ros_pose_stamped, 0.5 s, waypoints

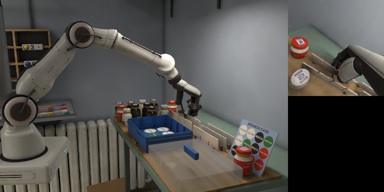R 751 322 63, -1 0 -100, 96 28 -1, 16, tips 21 48 176, 34 85 178, 9 85 178, -14 57 94, -31 56 85. Base. Camera 492 -1003 446, 3 98 -21, 100 -3 -1
pose: {position: {x: 0.7511, y: 0.3217, z: 0.0634}, orientation: {x: -0.598, y: -0.801, z: 0.002, w: 0.002}}
gripper: {position: 0.0157}
thumb: {thumb_x: 0.0212, thumb_y: 0.0482, thumb_z: 0.1765}
index: {index_x: 0.0340, index_y: 0.0852, index_z: 0.1783}
middle: {middle_x: 0.0086, middle_y: 0.0852, middle_z: 0.1779}
ring: {ring_x: -0.0139, ring_y: 0.0573, ring_z: 0.0940}
little: {little_x: -0.0306, little_y: 0.0558, little_z: 0.0846}
base: {forward: 0.0000, left: 0.0000, turn_left: 0.000}

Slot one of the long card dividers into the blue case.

pose: {position: {x: 0.7508, y: 0.3215, z: 0.0627}, orientation: {x: -0.598, y: -0.801, z: 0.002, w: 0.002}}
gripper: {position: 0.0047}
thumb: {thumb_x: 0.0212, thumb_y: 0.0532, thumb_z: 0.1765}
index: {index_x: 0.0340, index_y: 0.0792, index_z: 0.1783}
middle: {middle_x: 0.0086, middle_y: 0.0802, middle_z: 0.1779}
ring: {ring_x: -0.0140, ring_y: 0.0573, ring_z: 0.0941}
little: {little_x: -0.0301, little_y: 0.0558, little_z: 0.0845}
base: {forward: -0.0001, left: 0.0000, turn_left: 0.000}
